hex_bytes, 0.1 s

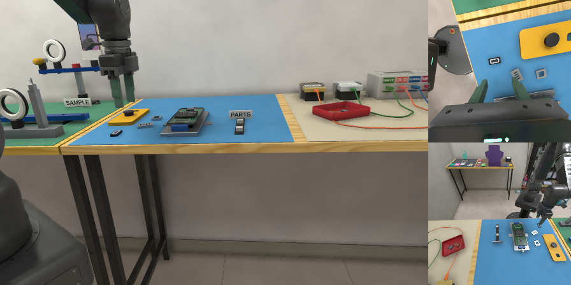R -248 145 756, -3 100 2, 21 -2 98, 54. Camera 1100, -2 35 94, 100 6 0

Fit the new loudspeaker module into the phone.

86C7DF8A78077E37A2830
